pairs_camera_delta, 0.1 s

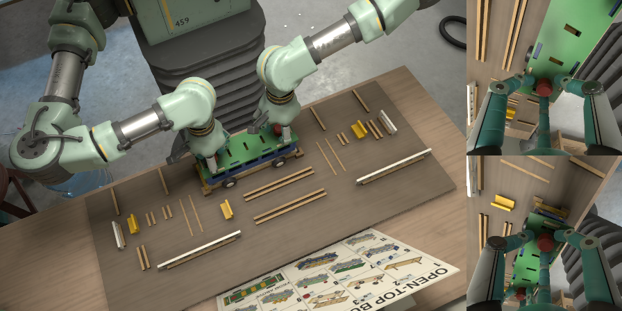R -54 4 881, 9 45 89, -23 -86 46, 38, tips 0 -27 147, 23 14 146, -23 14 147. L 115 -66 899, 9 44 90, -97 -17 18, 38, tips 0 28 147, 23 -13 147, -23 -14 146. Base. Camera 914, -9 -44 -89

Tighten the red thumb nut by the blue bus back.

R: position x=+0 y=+0 z=+0 rotation rx=-3.1 ry=-16.4 rz=-33.0 grip=+1 thumb thumb_x=+0 thumb_y=+0 thumb_z=+0 index index_x=+0 index_y=+0 index_z=+0 middle middle_x=+0 middle_y=+0 middle_z=+0 | L: position x=+0 y=+0 z=+0 rotation rx=-3.6 ry=-16.1 rz=-33.1 grip=+1 thumb thumb_x=+0 thumb_y=+0 thumb_z=+0 index index_x=+0 index_y=+0 index_z=+0 middle middle_x=-1 middle_y=+0 middle_z=+0 | base forward=+0 left=+0 turn_left=+0.0
